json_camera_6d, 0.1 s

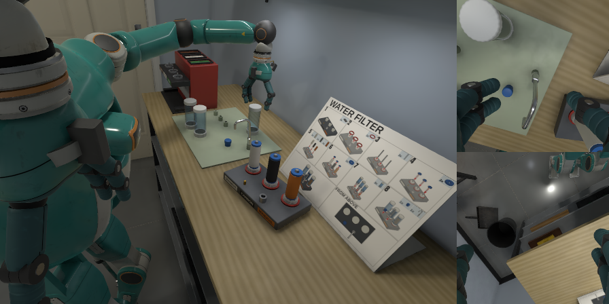R -142 87 255, -4 83 56, 4 -56 83, 126, tips 0 -75 146, 12 74 147, -12 74 147. L 105 -182 952, -4 83 55, 67 43 -61, 72, tips 0 46 146, 12 -43 147, -12 -43 147. Base. Camera 571, 5 -83 -56
{"right": {"position": [-0.142, 0.087, 0.255], "rotation": [-0.998, -0.059, 0.007, 0.039, -0.558, 0.829], "gripper": 0.126, "thumb": [0.000, -0.075, 0.146], "index": [0.012, 0.074, 0.147], "middle": [-0.012, 0.074, 0.147]}, "left": {"position": [0.105, -0.182, 0.952], "rotation": [0.744, -0.341, 0.575, 0.667, 0.433, -0.607], "gripper": 0.072, "thumb": [0.000, 0.046, 0.146], "index": [0.012, -0.043, 0.147], "middle": [-0.012, -0.043, 0.147]}, "base": [0.000, 0.000, 0.000]}

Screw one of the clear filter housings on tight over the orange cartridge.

{"right": {"position": [-0.142, 0.087, 0.255], "rotation": [-0.998, -0.059, 0.007, 0.039, -0.557, 0.829], "gripper": 0.126, "thumb": [0.000, -0.075, 0.146], "index": [0.012, 0.074, 0.147], "middle": [-0.012, 0.074, 0.147]}, "left": {"position": [0.109, -0.208, 0.990], "rotation": [0.477, -0.471, 0.742, 0.878, 0.295, -0.377], "gripper": 0.072, "thumb": [0.000, 0.047, 0.145], "index": [0.012, -0.042, 0.146], "middle": [-0.012, -0.042, 0.146]}, "base": [0.000, 0.000, 0.000]}
